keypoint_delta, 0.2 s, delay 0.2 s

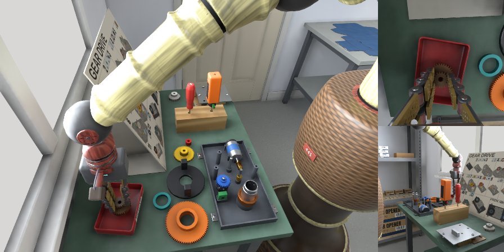R -177 561 305, 0 100 -1, 99 0 15, 24. Base. Camera 617, 1 69 73, 100 -2 0

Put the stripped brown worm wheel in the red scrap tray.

R501517500489501499509501502 B500500500
